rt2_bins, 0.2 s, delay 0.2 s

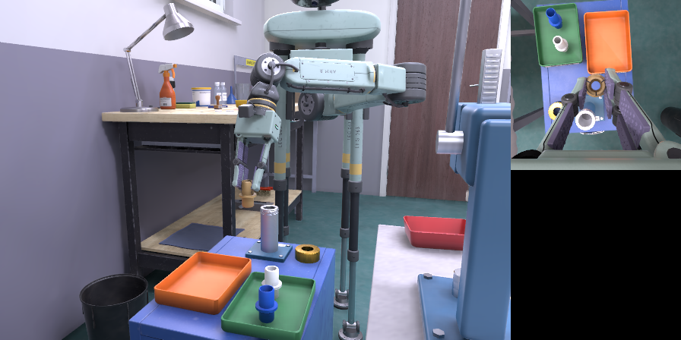R 776 -159 183, 43 -12 -90, -27 -96 0, 24. Camera 1540 -42 363, -97 -13 -20, -13 99 -1

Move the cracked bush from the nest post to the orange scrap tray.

0 149 115 103 129 128 126 253
